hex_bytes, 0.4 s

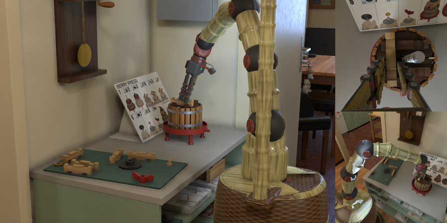R 87 499 2351, -29 94 16, 49 0 87, 26. Base. Camera 715, 0 24 97, 100 0 0

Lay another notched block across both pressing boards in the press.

79D56A6BF822804792B1B800800800
